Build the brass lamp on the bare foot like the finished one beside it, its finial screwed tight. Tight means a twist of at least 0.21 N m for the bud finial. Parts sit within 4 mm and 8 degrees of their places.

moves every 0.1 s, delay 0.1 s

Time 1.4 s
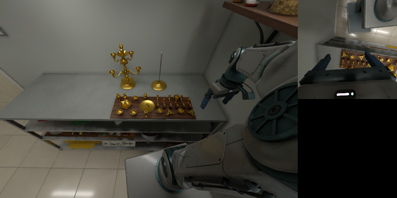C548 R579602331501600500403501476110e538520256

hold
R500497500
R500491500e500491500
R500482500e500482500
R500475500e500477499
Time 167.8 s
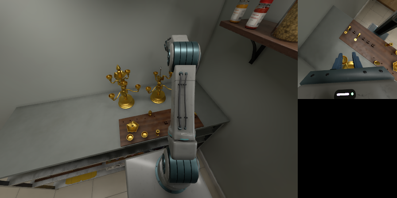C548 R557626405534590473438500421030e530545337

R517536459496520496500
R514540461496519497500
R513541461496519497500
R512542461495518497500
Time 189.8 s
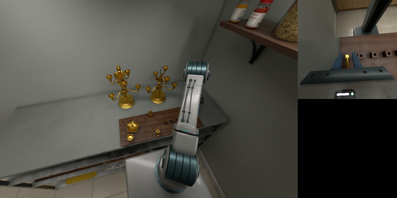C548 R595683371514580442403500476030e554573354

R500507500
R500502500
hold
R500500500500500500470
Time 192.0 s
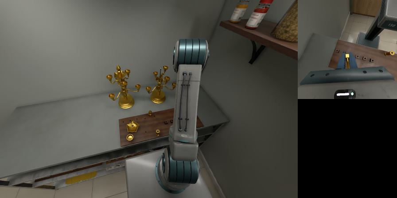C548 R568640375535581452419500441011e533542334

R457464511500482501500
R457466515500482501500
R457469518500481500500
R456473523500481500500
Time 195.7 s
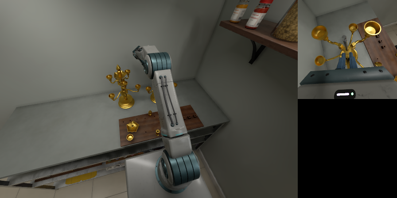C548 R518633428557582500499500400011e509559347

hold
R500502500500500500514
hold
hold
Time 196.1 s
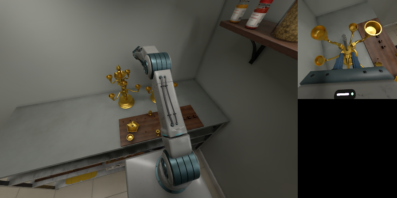C548 R518633428557582500499500400025e509560347

hold
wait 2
R495492500
R488483498
R478475488500497501500
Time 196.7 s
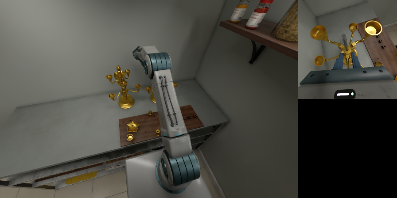C548 R517631428557582500499500400025e508559347

R473474476500494502500
R473484463500491502500
R477500454499489503537
R479513451499488503500
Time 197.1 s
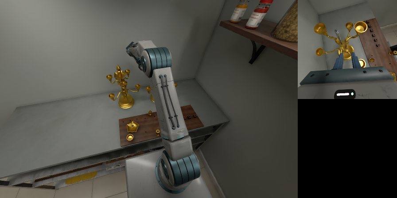C548 R506624417555583505509500400025e507546335

R480518451499488504500
R480522451499488504500
R480524452499487504500
R481524453499487503500
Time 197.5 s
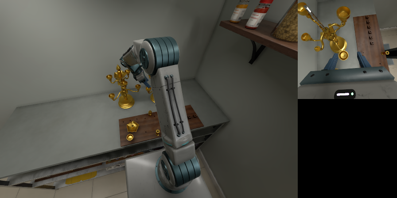C548 R498631397549586514526500404062e508536322

R481524453498488503500
R480525453498488503500
R480526453498488504500
R481526453498488504500
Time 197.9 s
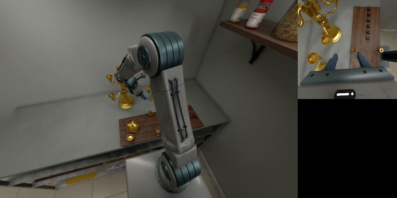C548 R491640380543588520541500409062e507532315

R481526454498488503500
R481526454498488503500
R480526453497488503500
R481526453497488503500
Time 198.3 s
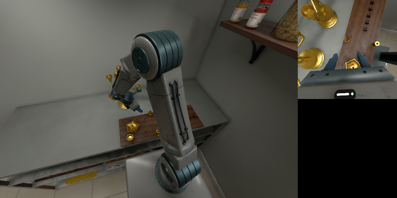C548 R482653358534591525558500419062e503530309

R481527454497488503500
R481529455498488503500
R482531457498488502500
R483535460497489502500
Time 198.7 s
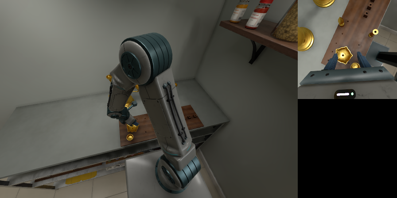C548 R475663342527592527570500429062e498531308

R485537465497491502500
R491533477498494502500
R495526488
R498517496
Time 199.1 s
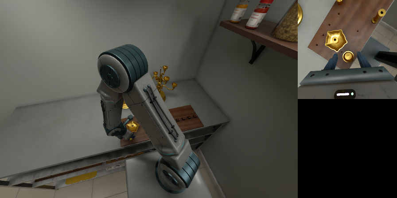C548 R469678327521594527579500439062e482540309

R499509499
R500503500
hold
hold
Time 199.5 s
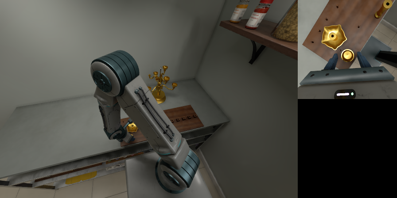C548 R468682326521594527579500439062e479542309

hold
R501506501
R501512501
R500515500
R500512500
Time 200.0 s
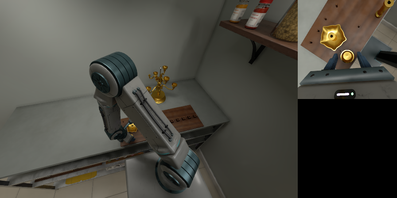C548 R468685326521594527579500439062e476545310

R501507500
hold
hold
R500500500500499500460
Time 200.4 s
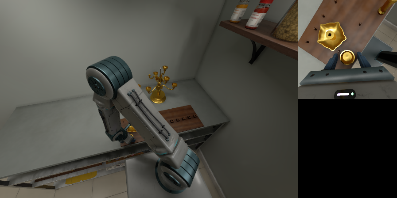C548 R469688327521594527579500439062e474546310

R500500500500499500460
R500500500500500500460
R500500500500500500490
R500500500500500500490
R500500500500500500490
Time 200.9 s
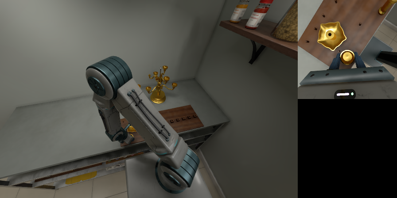C548 R468688326521594527579500439042e474546310

hold
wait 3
R500490500
R501478502
R503464510500502500500
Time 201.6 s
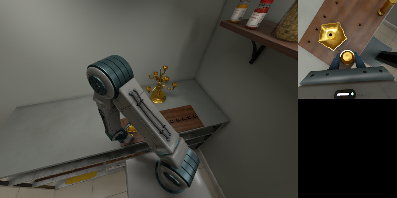C548 R469684327521594527579500439042e478543309

R506456520500505500500
R508455532500507500500
R511458539500508500500
R512463545500509499500
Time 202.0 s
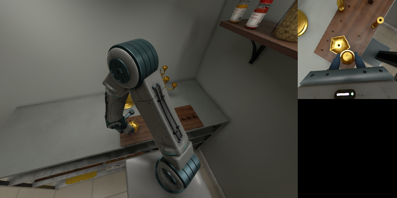C548 R471666338523594526574501432042e496532308

R512466547500510500500
R513469549500510500500
R513470549500510500500
R513471550500510500500
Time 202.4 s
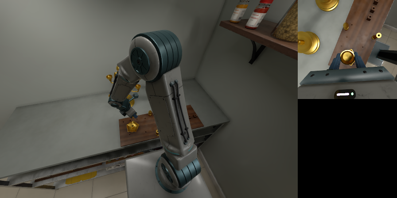C548 R477652358526594522563500423042e506530310

R513471550500510500500
R513472550500510500500
R513471550501510500500
R513471550501510499500
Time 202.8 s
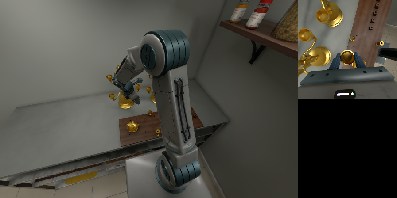C548 R482640379529594517551500414042e510531315

R513471550500510499500
R513472550500510500500
R513472550501510500500
R513471550501510500500
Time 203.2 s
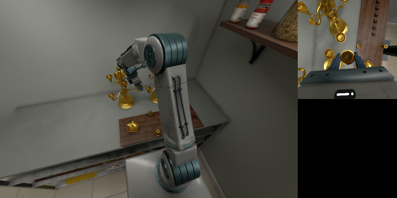C548 R487630397531594513540500408042e511534321

R512471549500510500500
R513474549500510500500
R512478546501509500500
R510490538501506500500
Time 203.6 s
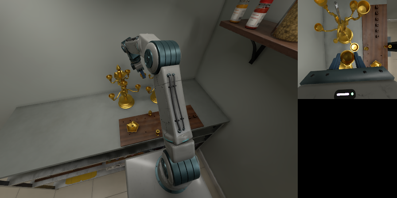C548 R492619417533594508526499404042e511543333

R507502527501504500500
R504508514
R501506505
hold
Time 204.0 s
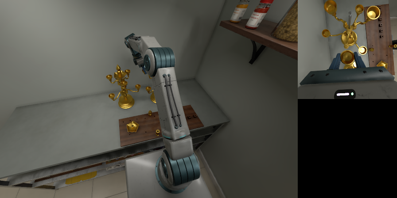C548 R495619426533594507521500402042e510552341

hold
R500501500
hold
R501500500
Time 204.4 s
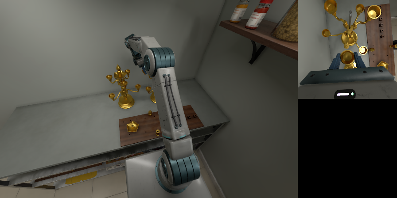C548 R495620426533594508521500402042e510552342

R507500502
R514501504
R520503506
R520504506
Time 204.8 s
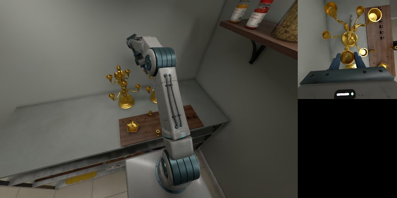C548 R500620428533594508521500402042e512552342

R513506504
R505507501
R501508500
R500507500
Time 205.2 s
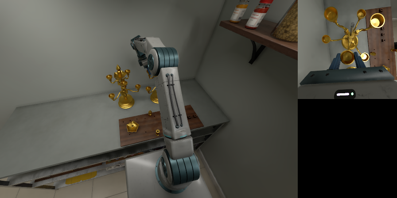C548 R503623429533594508522500402042e513552343

hold
hold
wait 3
R500502500
R500503501
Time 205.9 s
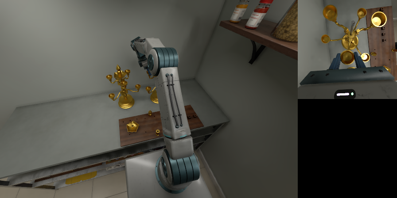C548 R503624429533594508521500402042e513552343

R500503507
R501501513
R502501516
R503501515500500500514
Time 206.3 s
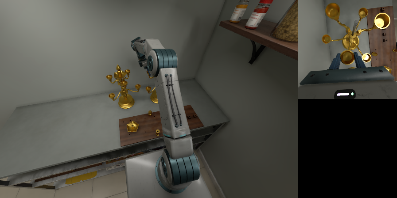C548 R503625431533594507521500402042e513555345

R503500509
hold
hold
hold
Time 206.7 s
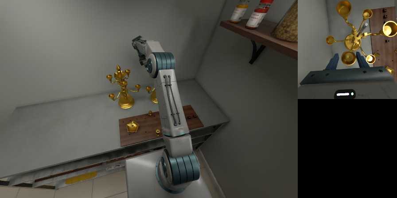C548 R504625435533594507521500402056e513559348

hold
R496490500
R493480497500502500500
R493473485500510499500
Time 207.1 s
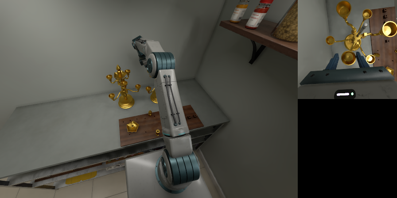C548 R503623435533594507521500402056e512559347

R496474472500519497500
R500484464500526496500
R504499462500530496500
R507510462499532496500
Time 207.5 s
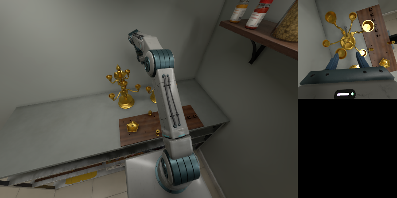C548 R502614426537593500498500400056e510554343

R507514463498532496490
R506516463498532496500
R505518464497532496500
R505518464497532497500
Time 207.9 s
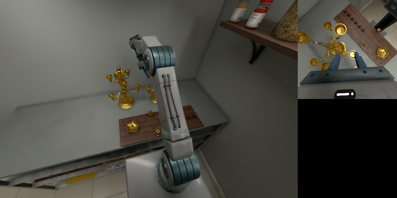C548 R505621408537590479450501414046e510549339

R506518464497531497500
R506518464497531497500
R505519464496532497500e511493496
R504519465496532498500
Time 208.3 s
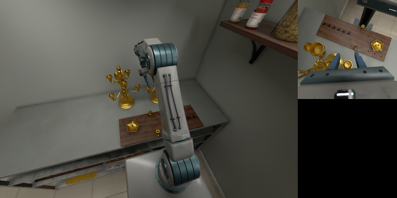C548 R507628394527588460417501444046e513546337

R505520465496532499500
R505520465496531499500
R504520465496531500500
R504520466496531500500
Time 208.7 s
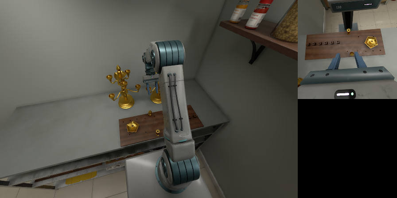C548 R509637379508585448401500485046e517543334

R505520466496532500500
R504520466496532501500
R504520466496531501500
R504519466496531502500
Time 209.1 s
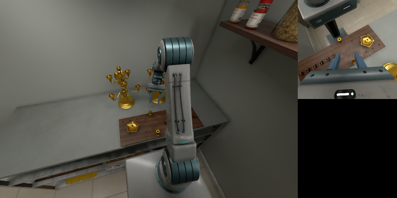C548 R510645367486582445403500525046e522540331

R504520467496531502500
R505521467497532502500
R505522467497531503500
R505524467497531503500
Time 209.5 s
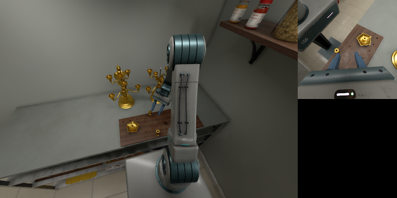C548 R512653353460579453424500565046e528537328

R505527467498531503500
R505531468498531503500
R505534470499528503500
R503532479499520502500
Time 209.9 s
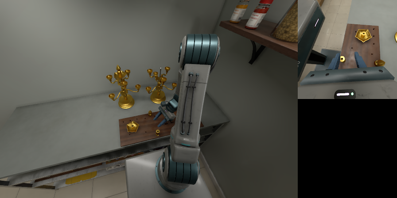C548 R514666338438574476464500593046e541539330

R502526489499511501500
R501517497500505500500
R500510499
hold
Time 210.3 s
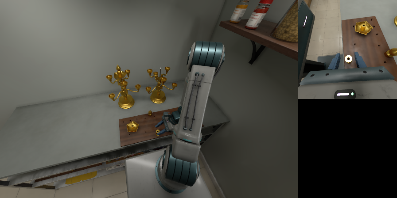C548 R515676333433573485479500598046e547545335

hold
hold
hold
R500508501
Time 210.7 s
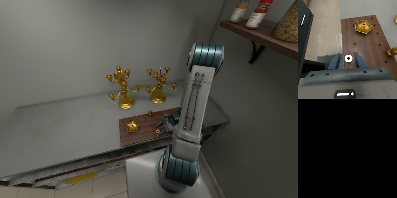C548 R515676333434573486479500598046e547546336

R500515503
R500518503
R500515501
R500509500
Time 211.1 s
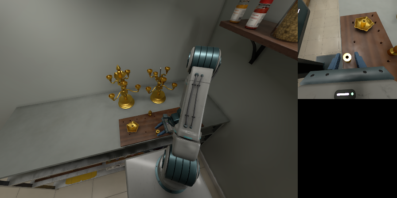C548 R515682334434573485479500598046e549550340

R500503500
hold
R500499499500500500460
R500499500500500500460
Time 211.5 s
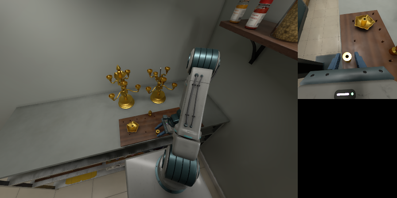C548 R515683334434573485479500598040e550552341

R500500500500500500460
hold
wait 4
R500491500
R500481502
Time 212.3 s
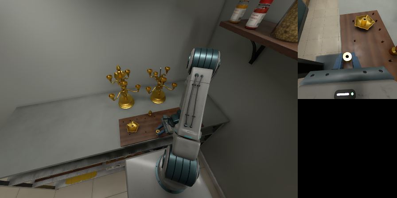C548 R515683334434573485479500598025e549551341

R499466507
R500457514500501501500
R500453523500503501500
R500455530500504501500
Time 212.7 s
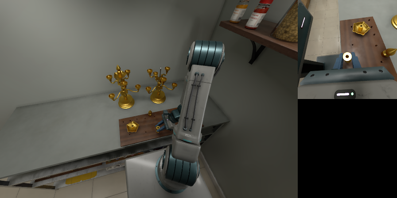C548 R515671337433573486479500598025e544541332

R499457536500504500500
R499459539500504500500
R499462541500505500500
R499463542500506501500
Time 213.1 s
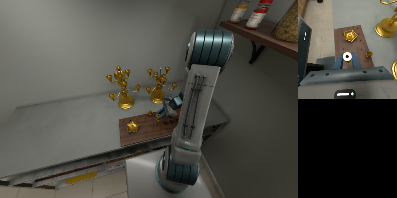C548 R515651353433573490486500599025e537531318

R499464543500506501500
R499464543500505500500
R499464543500505500500
R499464543501505500500
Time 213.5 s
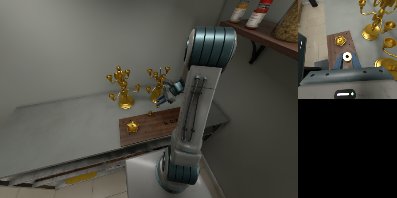C548 R514636370432573495493501600025e535529315

R500464543501505501500
R499464543500505501500
R499464543500506501500
R499464543500506500500
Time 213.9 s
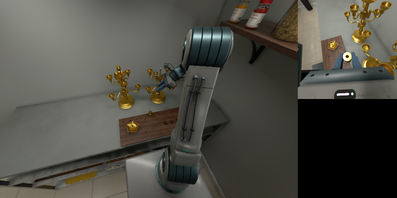C548 R514623386432573499499500600025e534530316

R500464542501505500500
R500464543501505500500
R499466543500505500500
R499468543500505500500
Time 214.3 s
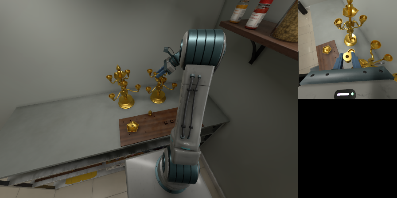C548 R514608403432573505507500600025e534532321

R501476543500504501500
R502484541501504501500
R503494534
R502500523
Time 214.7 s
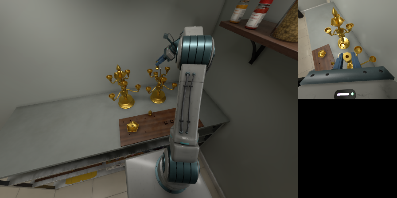C548 R514598422432573509513500599025e535542333

R501502511
hold
R500499500
hold
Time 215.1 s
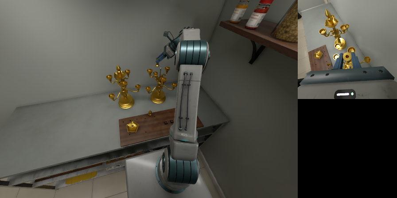C548 R514598427432573510514500599025e535544336

hold
hold
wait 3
R506501500501500500500
R512503500503500500500
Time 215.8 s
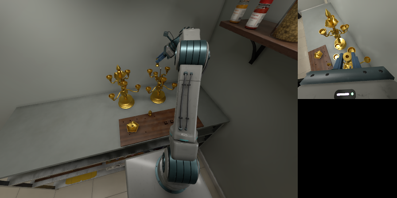C548 R514598427432573510514500599025e536544336

R517504500504500499500
R516505500503500499500
R510506500
R504508500501500500500
